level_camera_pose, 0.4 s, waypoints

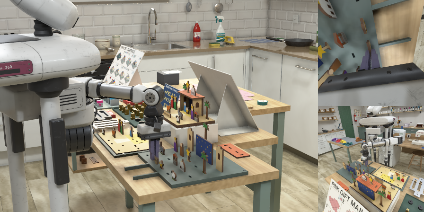R -24 599 1612, 0 100 -1, -93 0 -37, 5. Base. Camera 1483, 0 25 97, 100 1 0
R494650653500600499407500463005 B500500500

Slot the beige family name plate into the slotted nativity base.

R487643662500600499407500462000
